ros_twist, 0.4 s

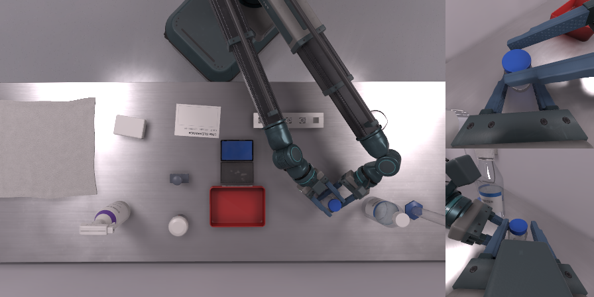R 372 836 81, -2 94 -33, 100 2 0, 49. L 375 836 19, 80 3 -59, 4 -100 0, 45. Camera 483 454 1108, 1 1 -100, -70 71 0

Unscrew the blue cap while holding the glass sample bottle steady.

right_twist: {linear: {x: -0.002, y: 0.000, z: -0.002}, angular: {x: -0.01, y: 0.00, z: -0.66}}
right_gripper: {position: 0.020}
left_twist: {linear: {x: -0.001, y: 0.000, z: 0.000}, angular: {x: 0.00, y: 0.00, z: 0.00}}
left_gripper: {position: 0.019}
